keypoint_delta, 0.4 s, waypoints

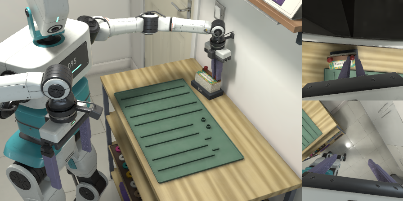R -198 745 692, 0 100 0, -41 0 -91, 128. L 315 1044 1538, 9 99 5, 55 -1 -84, 17. Base. Camera 1149, 0 61 79, 100 0 0

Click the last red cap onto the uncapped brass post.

R502499501499501500499500500 L502499501502500492491500508 B500500500
